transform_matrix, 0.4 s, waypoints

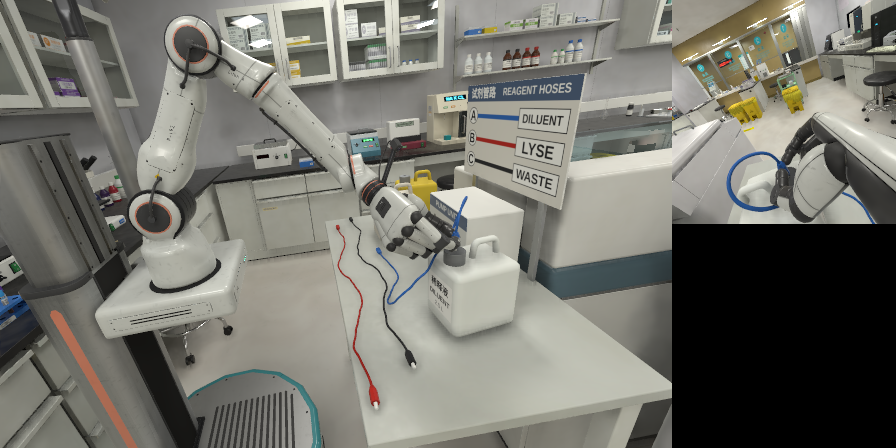R 677 -219 201, 77 -30 -56, -36 -93 1, 1, tips 25 50 155, 26 81 157, 9 64 88, -14 62 79, -31 60 72. Base. Camera 370 -725 495, 11 92 -38, 98 -17 -11
matrix: 0.521 -0.360 0.774 0.677 -0.194 -0.933 -0.303 -0.219 0.831 0.007 -0.556 0.201; gripper: 0.001; thumb: 0.025 0.050 0.155; index: 0.026 0.081 0.157; middle: 0.009 0.064 0.088; ring: -0.014 0.062 0.079; little: -0.031 0.060 0.072
base: 0.000 0.000 0.000

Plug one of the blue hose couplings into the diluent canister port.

matrix: 0.522 -0.360 0.773 0.674 -0.196 -0.933 -0.302 -0.219 0.830 0.007 -0.558 0.194; gripper: 0.000; thumb: 0.026 0.062 0.149; index: 0.028 0.070 0.150; middle: 0.009 0.064 0.089; ring: -0.014 0.061 0.079
